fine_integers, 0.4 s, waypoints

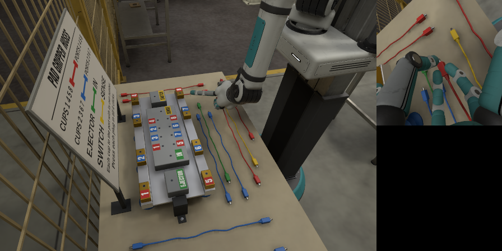R 385 45 74, 4 -74 -67, -3 67 -74, 16, tips 0 -15 146, 113 -36 129, 12 12 148, -12 12 148, -109 -36 133. Base. Camera 678 719 668, -16 -67 -73, -97 23 1
38487,4510,7378,-676,28539,-12576,1605,0,-1458,14636,11251,-3630,12925,1217,1156,14796,-1197,1168,14791,-10880,-3584,13279,0,0,0

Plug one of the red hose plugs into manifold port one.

38503,4572,7295,-685,28540,-12575,106,0,-1382,14672,11236,-3604,12938,-95,1050,14284,7,966,14287,-11288,-3678,12874,-15,-8,2
